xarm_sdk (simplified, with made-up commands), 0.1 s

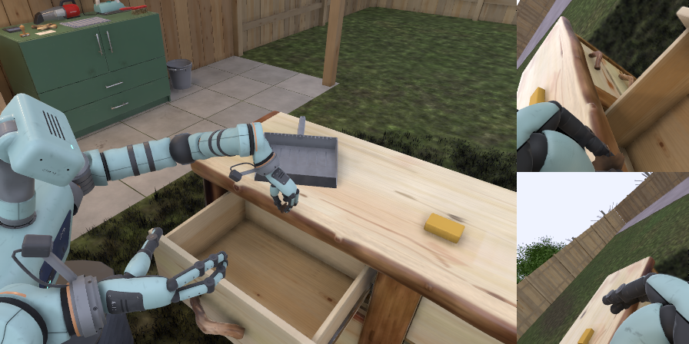R 492 -257 1206, 51 86 -6, 86 -52 -5, 81, tips 13 -10 103, 18 89 104, 3 90 105. L 685 95 955, 4 12 -99, -83 56 3, 0, tips 13 -29 104, 14 -45 105, 5 -37 58. Camera 553 -593 1556, 8 82 -57, 100 -10 0
right.set_servo_cartesian([492.4, -256.8, 1206.5, -138.8, -85.4, 17.8])
right.set_gripper_position(850)
right.move_thumb(12.6, -10.3, 103.3)
right.move_index(17.8, 89.0, 104.3)
right.move_middle(3.4, 89.6, 105.3)
left.set_servo_cartesian([685.0, 94.5, 954.9, 178.2, 7.1, -124.5])
left.set_gripper_position(0)
left.move_thumb(13.0, -28.8, 104.0)
left.move_index(14.0, -45.2, 105.2)
left.move_middle(5.3, -36.8, 57.9)

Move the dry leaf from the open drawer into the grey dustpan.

right.set_servo_cartesian([492.6, -256.9, 1206.4, -139.9, -85.4, 18.8])
left.set_servo_cartesian([695.4, 138.4, 983.6, 183.8, 8.6, -117.7])
left.move_thumb(14.4, -31.7, 103.1)
left.move_index(14.4, -41.9, 104.4)
left.move_middle(5.2, -36.7, 58.6)
